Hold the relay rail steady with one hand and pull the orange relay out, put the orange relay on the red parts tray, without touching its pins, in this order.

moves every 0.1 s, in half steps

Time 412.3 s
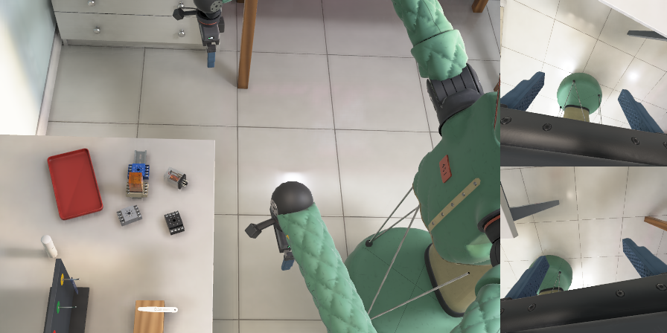C559 R492864569500600500482500598110e603780624 L538847405500600500482500598110e596807294

R502496499500500500460 L502498499500500500460
R500498494500498500460 L498500501501502502460
R494500484498492501460 L488504507503508505460
R484502467495484505463 L472508513506516508500
R474504450494476507500 L455514521510522511500
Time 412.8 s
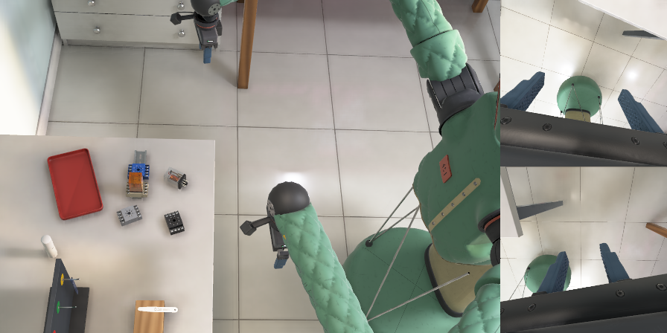C559 R489865564498600497474502596048e601780623 L534849408496600503491496599110e595809295

R465508437492468506500 L443518526513526514500
R462510432492466508500 L438522529514530516500
R463510430491466510500 L436522531516532519463
R463508430489466510500 L439520534514530518500e477536515
R463508430490464508500 L439518534514530518500e477536517
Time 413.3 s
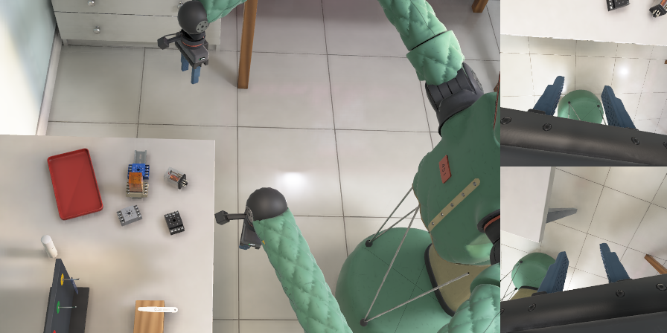C559 R478869546494599488445507583048e589780615 L517855416485597518519485597056e589818298

R463508428490464508500 L437520533514532518500e473542522
R461508428489464510500 L436520531516532519500e476544521
R461510428489464510500 L436522533516532519500
R463508428491464510500 L437520533516532519500
R463508428492466508500 L440520532514532518500
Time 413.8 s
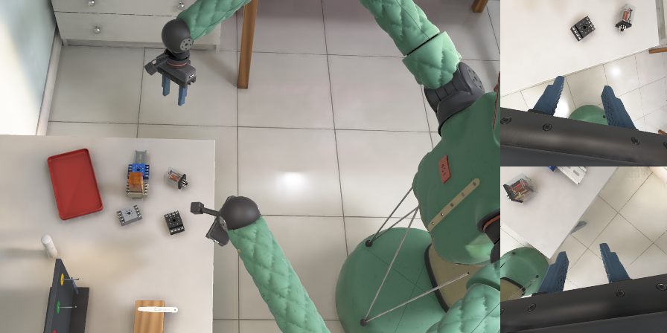C559 R467873527493597477420508559048e576783607 L499862425479591536550478584056e584828303

R463508428490466508500 L440518532514532518500
R465510431489466510500 L439518534516530519500
R465510431489464510500 L439518534516530519500
R463508428489464510500 L441520534514532518500e471550540
R463508428490466508500 L442518532514532518500e470548544
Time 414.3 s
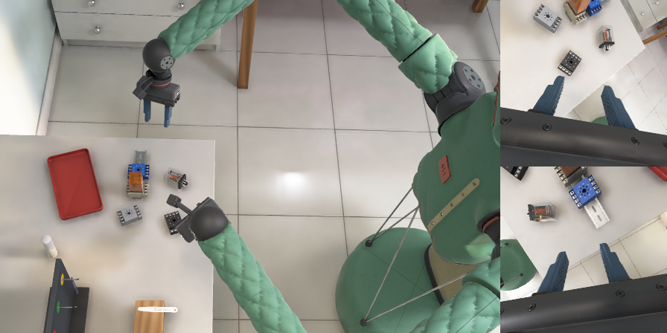C559 R456876508495594466405506529048e563789596 L482868434479581554575479562056e578840310

R465508429492466508500 L442516532516530519500e468556550
R468508434492466508500e444522431 L442520530516530517500e472558552
R467508436490468508500e446520430 L442518532514530516500
R475504448492474508500e453524442 L444516533514530518500
R483502462494482507500e463520453 L444518533514532518500
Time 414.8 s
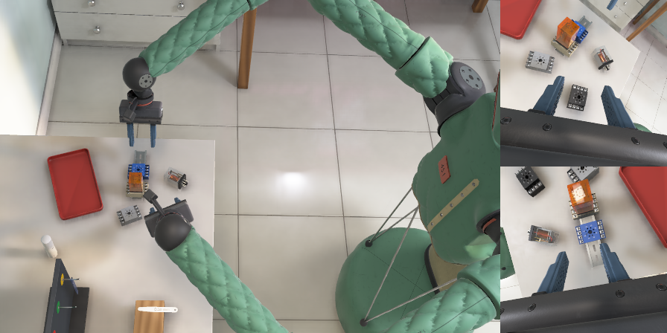C559 R448879492500591458400501501048e552794583 L465873443485570570593485535056e570852323

R492498481497492503500e474512464 L446518531514530518500
L446516531514530518500
L446518531514530516500
L449516528512528516500
L459514522511522513500
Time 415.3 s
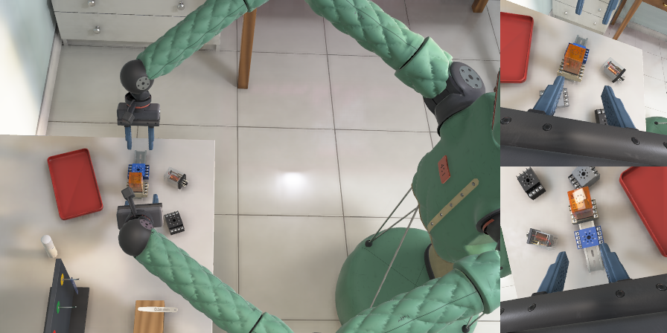C559 R447879491500591458400500499048e551793580 L450879451497560580600497506056e562863342

R502496499 L472506513508514510500
L486500507505508505500
R503494497 L498498501
hold
hold
hold
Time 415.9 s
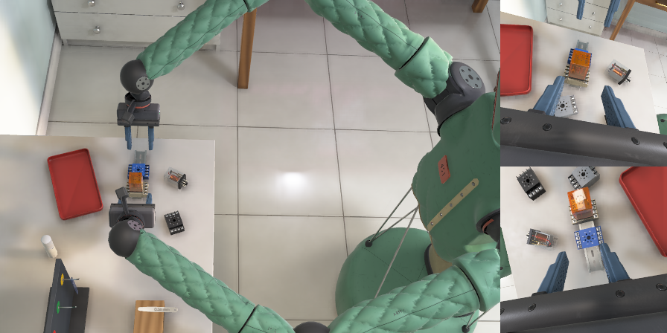C559 R447879491500591458400500499048e551793580 L447880453499557582600500501056e560864349

R502498499 L502496499
R504496499
R505494497 L505492497
R505494497
hold
